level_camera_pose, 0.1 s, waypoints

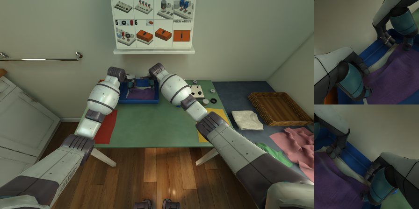R -46 649 701, 0 100 -1, -21 1 98, 36, tips 21 29 153, 30 86 155, 6 86 155. L -202 650 676, 0 100 0, -21 0 -98, 37, tips 21 -29 153, 30 -86 154, 6 -86 155. Base. Head 0 52. Camera 693, 0 79 61, 100 0 0
R489662425500600499479501598036t500500500i500500500m500500500 L450662419500600500479500402037t500500500i500500500m500500500 B500500500 E500500

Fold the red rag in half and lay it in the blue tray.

R489662426500600500479500598037 L449662420500600500480500402037t500499500m500499500
